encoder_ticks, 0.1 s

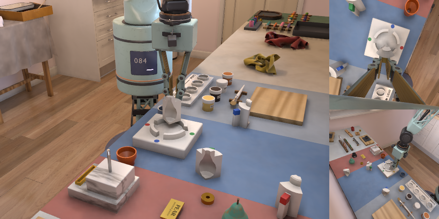R joints -9 38 122 0 20 -153, 660 97 120, 0 0 -100, -32 -95 0, 13. Torso joints 153. Base. Camera 1586 12 558, -89 5 -46, 6 100 0
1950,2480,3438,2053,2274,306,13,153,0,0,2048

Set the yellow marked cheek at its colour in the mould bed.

1950,2490,3441,2053,2259,307,0,153,0,0,2048
